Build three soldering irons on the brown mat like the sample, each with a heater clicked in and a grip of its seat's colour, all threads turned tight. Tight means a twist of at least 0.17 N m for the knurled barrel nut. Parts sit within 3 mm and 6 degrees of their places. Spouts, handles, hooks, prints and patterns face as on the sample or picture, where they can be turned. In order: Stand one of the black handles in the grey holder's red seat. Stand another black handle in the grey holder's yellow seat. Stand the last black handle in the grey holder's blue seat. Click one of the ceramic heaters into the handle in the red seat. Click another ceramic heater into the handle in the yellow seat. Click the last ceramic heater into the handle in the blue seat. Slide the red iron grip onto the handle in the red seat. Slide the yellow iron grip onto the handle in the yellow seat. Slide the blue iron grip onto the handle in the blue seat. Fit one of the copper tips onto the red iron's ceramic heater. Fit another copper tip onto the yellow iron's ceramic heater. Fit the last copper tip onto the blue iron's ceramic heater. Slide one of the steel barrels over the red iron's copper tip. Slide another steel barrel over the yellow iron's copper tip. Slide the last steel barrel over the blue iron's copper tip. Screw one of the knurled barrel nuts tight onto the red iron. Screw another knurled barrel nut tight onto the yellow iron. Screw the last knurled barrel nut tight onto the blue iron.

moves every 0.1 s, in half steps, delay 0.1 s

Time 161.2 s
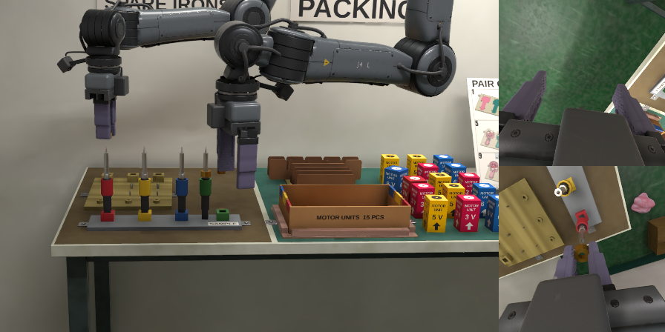C516 R428587600500600501487501401020e497529650 L495586527500600500468500595094e577542564

hold
hold
hold
R500514500
R500526500
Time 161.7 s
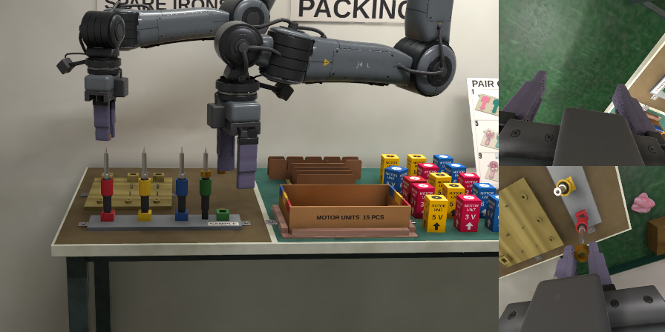C516 R428588600500600500487500401020e497529651 L495586527500600500468500595094e577542564

R500530500
R500530500
R500524500
R500514500e503502504
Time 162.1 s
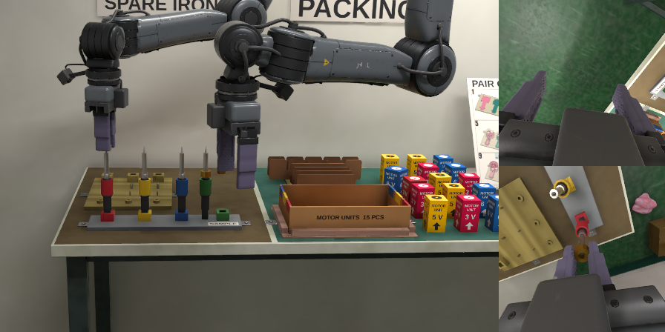C516 R428594600500600501487501401020e495528653 L495586527500600500468500595094e577542564

R500508500
R500508500
R500506500
R500502500
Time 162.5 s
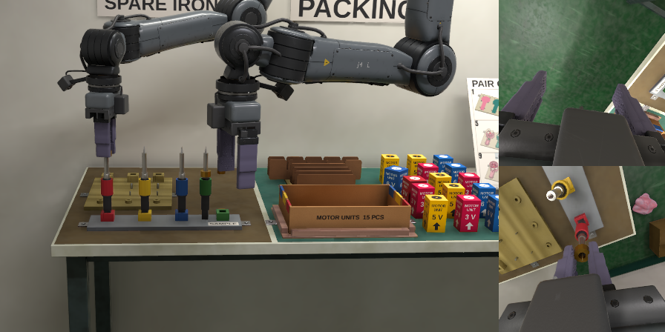C516 R428597600500600500487500401020e495528653 L496586527500600500468500595094e577542564

R500502500
R500504500
hold
hold
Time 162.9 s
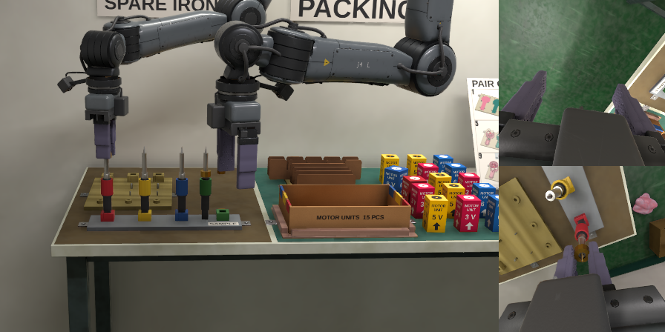C516 R428598600500600500487500401020e495528653 L495586527500600500468500595094e577542564

hold
R500522500
R500544500
R500540502
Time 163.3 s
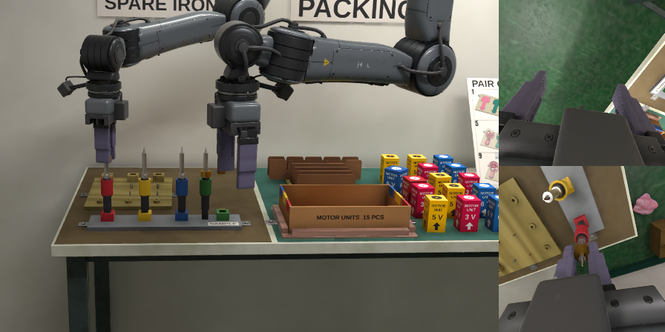C516 R428601600500600501487501401020e494528654 L495586527500600500468500595094e577542564

R500526500
R500516500
R500510500500504500500
R500506500500530500500
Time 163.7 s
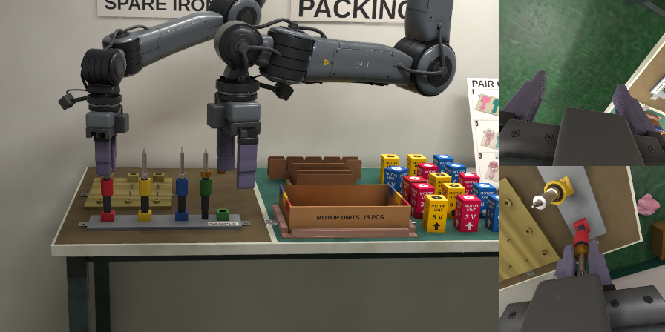C516 R428606600500600500486500401020e492527654 L496586527500600500468500595094e577542564

R500504500500562500500
R502504500500586502500
R502504500500600502500
R500504500500606500500
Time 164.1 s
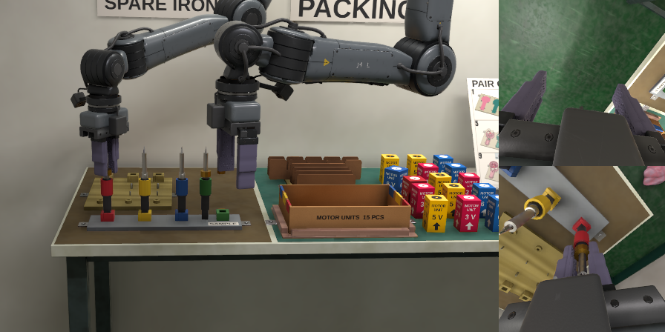C516 R428607600500600501440501420020e495528653 L495586527500600500468500595094e577542564

R500504500500608500500
R502504500500606502500
R502504500500606502500
R500504500500608502500
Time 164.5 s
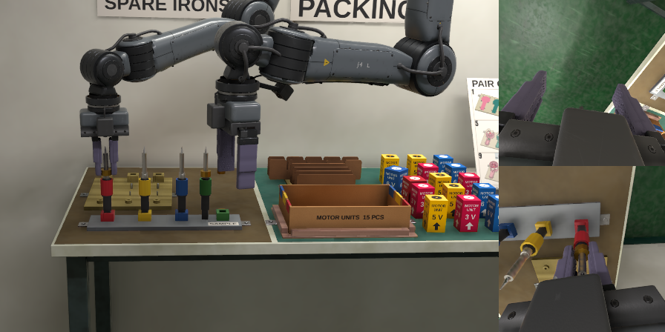C516 R428607600501600501401501487020e499530650 L496586527500600500468500595094e577542564

R500504500500608502500e514496472
R500504500498606502500
R500504500500608502500
R500504500500608500500
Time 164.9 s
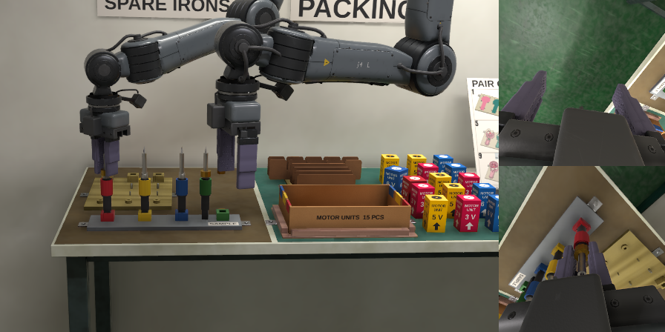C516 R428607600501600500416500554020e502529645 L495586527500600500468500595094e577542564

R500504500500606500500
R500504500500606502500e502492482
R500504500500608502500e504500497
R500504500500608500500e504504503
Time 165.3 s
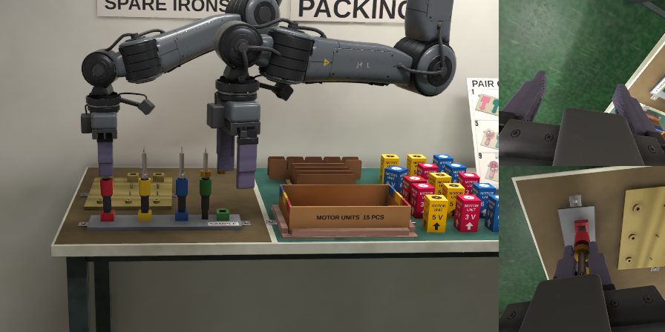C516 R428607600501600500491500600020e502527639 L495586527500600500468500595094e577542564

R500504500500608500500e502502502
R500504500500606502500e504500499
R500504502500606502500e504500499
R500504502500608500500e504502501
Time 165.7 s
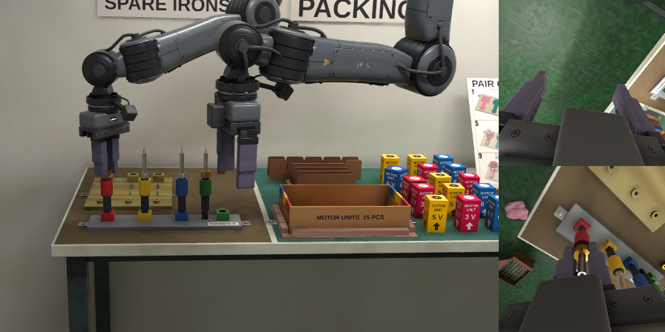C516 R428607600500600500565500576020e502527639 L495586527500600500468500595094e577542564

R500504500500608500500e504504503
R500504500500608502500e504502499
R500504500500608502500e504500497
R500504500500606502500e502500502
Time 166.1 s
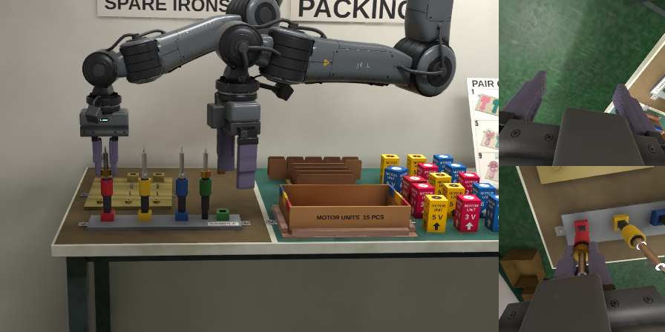C516 R428607600500600500600500504020e502527639 L496586527500600500468500595094e577542564

R500504502500606502500e502502502
R500504502498608502500e504500497
R500504502498606502500e502502500
R500504500500594500500e500500500
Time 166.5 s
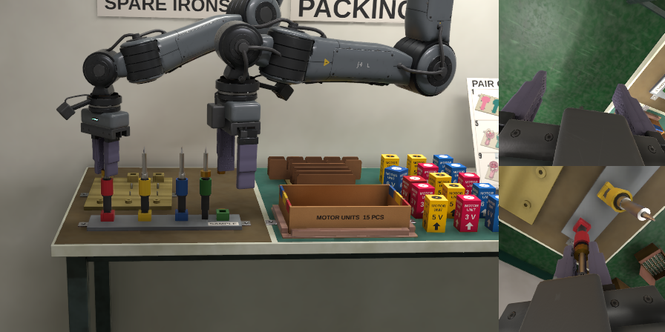C516 R428607600500600500572500431020e502527639 L495586527500600500468500595094e577542564

R500504500500576500500e500502502
R500504500500544502500
R500504500500516502500
hold
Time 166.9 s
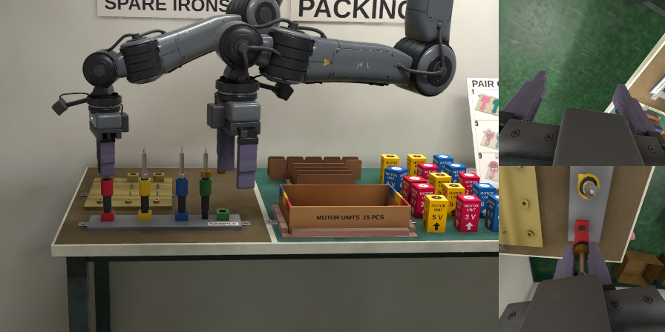C516 R428607600500600500535500406020e502527639 L496586527500600500468500595094e577542564

hold
R500504502500500500512
hold
hold
hold
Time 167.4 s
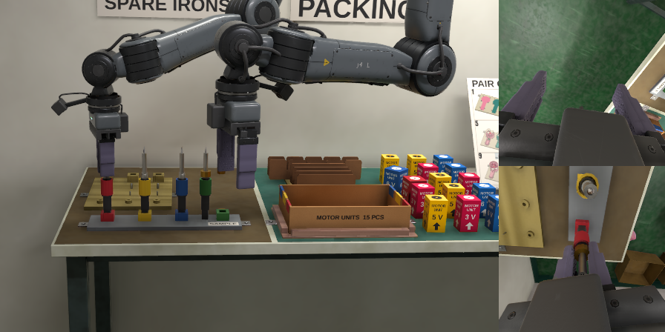C516 R428607600500600500535500406020e502527639 L495586527500600500468500595094e577542564

hold
R500498498
R500498498500484500500
R500500500500452500500
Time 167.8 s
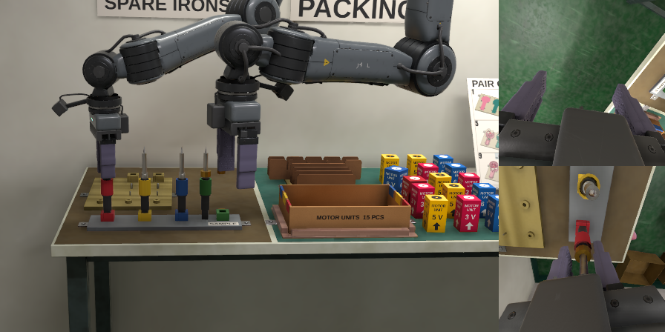C516 R428607600500600501535501406032e502527639 L495586527500600500468500595094e577542564

R500500502498424500500
R500500500498406500500
R500500500500396500500
R500500500500392500500
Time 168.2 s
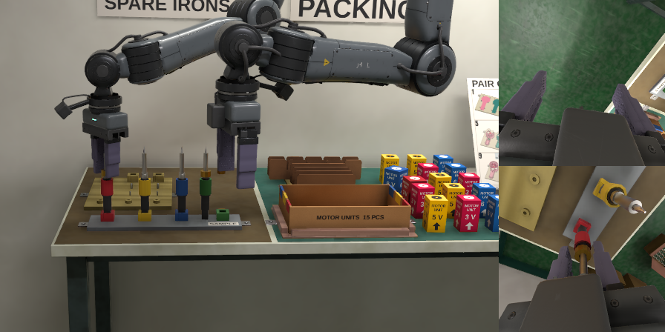C516 R428607600500600500577500436032e503529643 L496586527500600500468500595094e577542564

R500500500500394500500e492508531
R502500500498394500500
R500500500498394500500
R500500498500394498500
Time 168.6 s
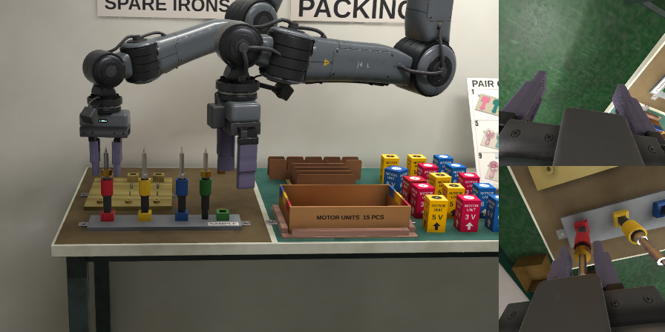C516 R428607600499600500599501513032e501531650 L495586527500600500468500595094e577542564

R500500500500392498500
R498500500500392500500
R500502502500394500500e468486514
R500500500500394498500
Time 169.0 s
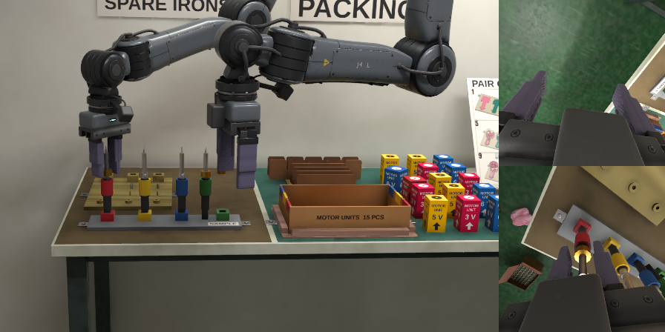C516 R428607600500600500566500575032e497529653 L495586527500600500468500595094e577542564

R498498500500394498500
R500498498498394498500
R502500500500394500500
R500500500500394500500
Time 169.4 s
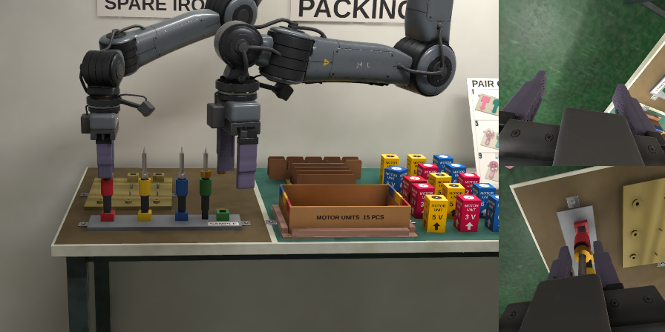C516 R428607600500600500480500598032e489525655 L495586527500600500468500595094e577542564

R500500500500394498500
R500498500500394498500
R500500500500394500500
R500500500500394500500
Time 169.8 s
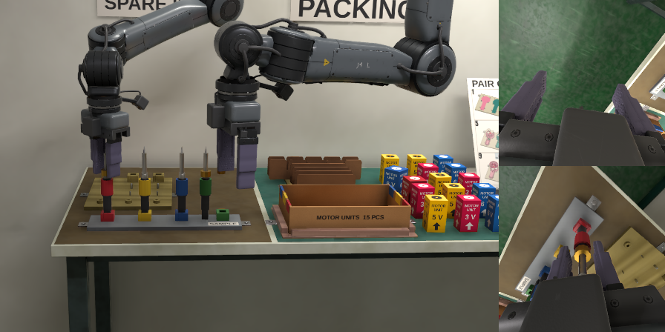C516 R428607600500600500415500552032e481519655 L495586527500600500468500595094e577542564

R500500500500394500500
R498500500500394500500
R500500500500392500500
R500498500500392500500
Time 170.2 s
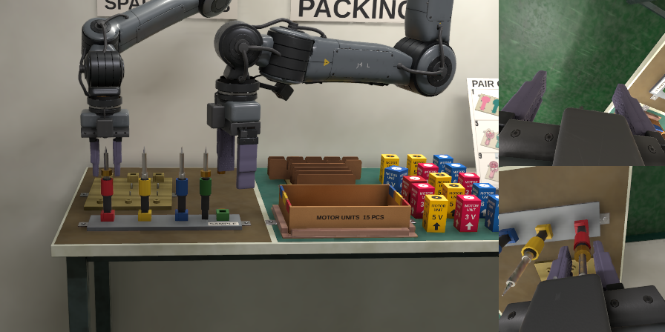C516 R428607600500600500404500474032e476514654 L495586527500600500468500595094e577542564

R500500500500394500500
R500500500500394500500
R500500500500394500500
R500500498500392500500
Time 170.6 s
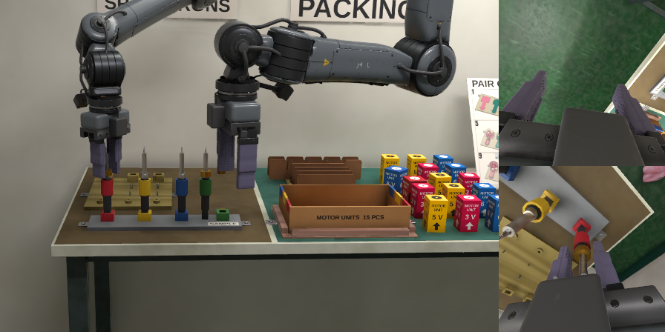C516 R428607600499600500453500411032e472509654 L495586527500600500468500595094e577542564

R500498500500400500500
R500498500500414500500
R500500500500440500500
R500500500500472500500
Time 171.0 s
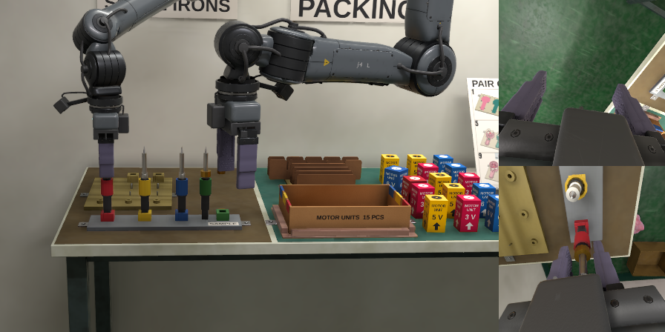C516 R428607600499600500526500403032e470506653 L495586527500600500468500595094e577542564

hold
R500500500
R500500500500502500493
hold
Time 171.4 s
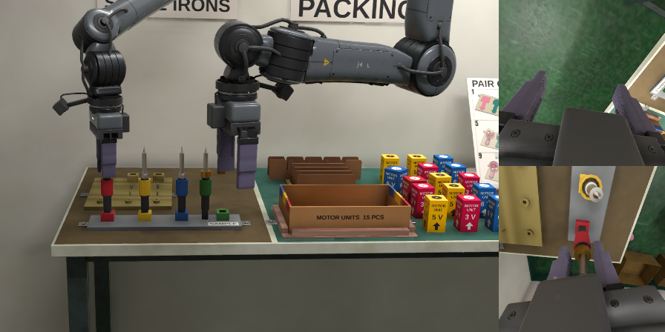C516 R428607600499600500538500408032e469505653 L495586527500600500468500595094e577542564

hold
hold
R500500500500500500493
hold
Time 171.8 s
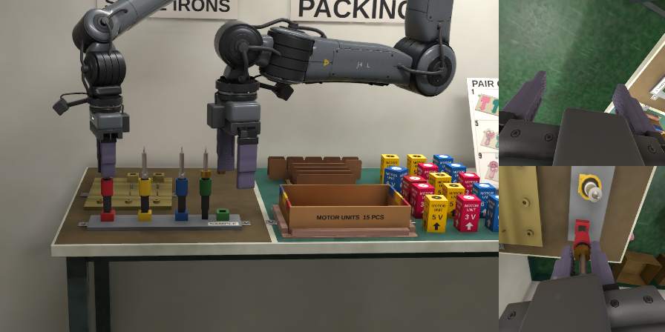C516 R428607600499600500538500407025e469505653 L495586527500600500468500595094e577542564

R500500500500500500493
hold
hold
hold
R500500500500532500500
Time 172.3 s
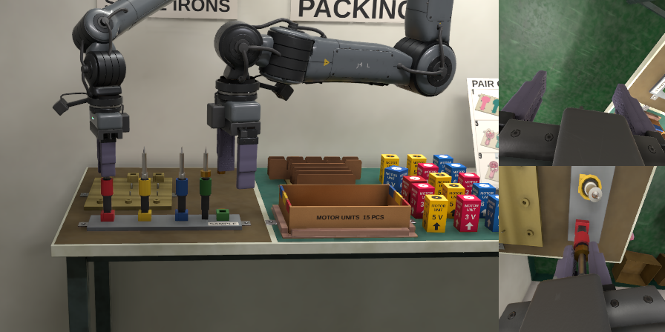C516 R428607600499600500538500407020e469505653 L495586527500600500468500595094e577542564

R500500500500566500500
R500500500500586500500
R500500500500598500500
R500502500500606500500
